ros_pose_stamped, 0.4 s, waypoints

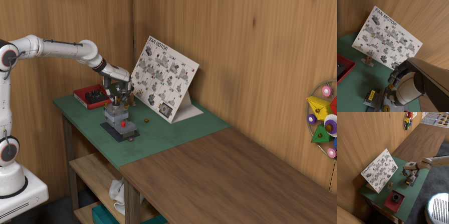R 659 42 132, 3 -1 -100, 95 -31 3, 21, tips 22 45 177, 34 89 178, 9 87 178, -14 57 94, -31 55 85. Camera -601 -1577 1217, 61 62 -49, 72 -69 2
pose: {position: {x: 0.6594, y: 0.0423, z: 0.1320}, orientation: {x: 0.808, y: 0.589, z: 0.010, w: 0.013}}
gripper: {position: 0.0214}
thumb: {thumb_x: 0.0216, thumb_y: 0.0452, thumb_z: 0.1768}
index: {index_x: 0.0341, index_y: 0.0888, index_z: 0.1778}
middle: {middle_x: 0.0086, middle_y: 0.0871, middle_z: 0.1779}
ring: {ring_x: -0.0141, ring_y: 0.0568, ring_z: 0.0938}
little: {little_x: -0.0306, little_y: 0.0550, little_z: 0.0847}

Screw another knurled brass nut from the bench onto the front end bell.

pose: {position: {x: 0.6594, y: 0.0422, z: 0.1320}, orientation: {x: 0.808, y: 0.589, z: 0.010, w: 0.013}}
gripper: {position: 0.0089}
thumb: {thumb_x: 0.0216, thumb_y: 0.0531, thumb_z: 0.1768}
index: {index_x: 0.0341, index_y: 0.0814, index_z: 0.1779}
middle: {middle_x: 0.0096, middle_y: 0.0845, middle_z: 0.1781}
ring: {ring_x: -0.0142, ring_y: 0.0568, ring_z: 0.0939}
little: {little_x: -0.0303, little_y: 0.0551, little_z: 0.0848}
